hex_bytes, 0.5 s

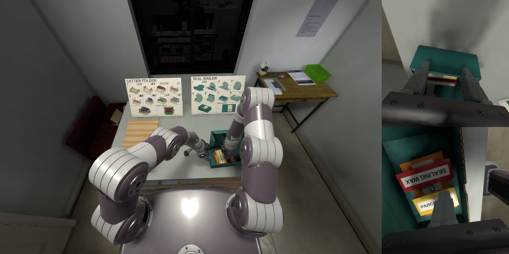R 223 797 374, 2 100 -7, 11 -7 -99, 0. L 109 793 387, 48 88 5, -10 0 99, 60. Base. Camera 865, 0 80 61, 100 0 0

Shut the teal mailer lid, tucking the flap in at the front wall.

7979494EA800800800FFF79B94A54080D56080C641800800800
